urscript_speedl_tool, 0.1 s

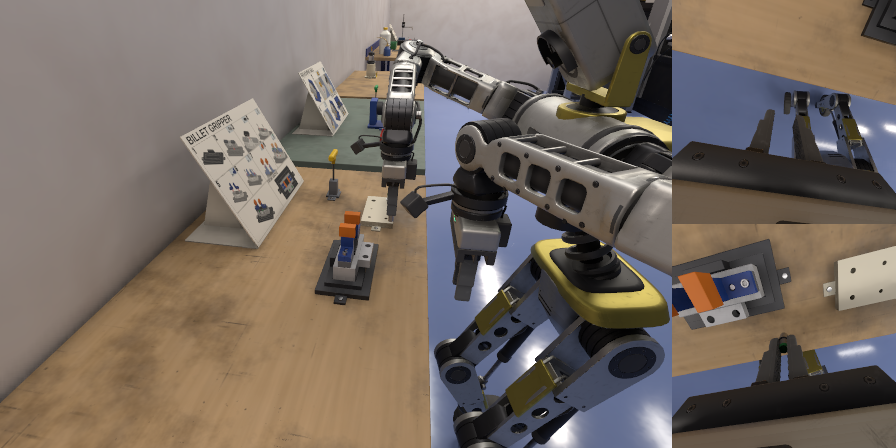R 125 394 795, 0 100 1, 18 -1 98, 10. L 184 355 465, 0 100 0, 18 0 98, 26. Base. Camera 507, 0 48 88, 100 0 0

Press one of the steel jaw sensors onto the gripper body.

speedl(in_tool([0.112, -0.172, 0.032, 0.03, 0.01, -0.37]), a=5) # right
rq_move(254) # right
speedl(in_tool([0.000, 0.000, 0.000, 0.00, 0.00, 0.00]), a=5) # left
rq_move(194) # left
set_base([0.000, 0.000, 0.00])
